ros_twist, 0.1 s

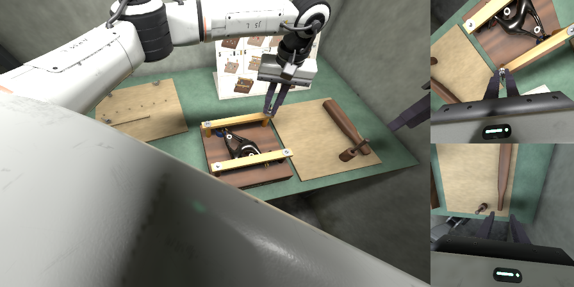R 630 -298 163, 0 0 -100, 61 -79 0, 44. L 542 50 130, 0 0 -100, -27 96 0, 16. Base. Head 28 59. Camera 130 31 540, 46 24 -86, 46 -89 0

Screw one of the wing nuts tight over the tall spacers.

right_twist: {linear: {x: 0.000, y: 0.000, z: 0.000}, angular: {x: 0.00, y: 0.00, z: 0.00}}
right_gripper: {position: 0.044}
left_twist: {linear: {x: 0.000, y: 0.000, z: 0.000}, angular: {x: 0.00, y: 0.00, z: 0.00}}
left_gripper: {position: 0.040}
cmd_vel: {linear: {x: 0.000, y: 0.000}, angular: {z: 0.00}}
head: {pan: 0.00, tilt: 0.00}
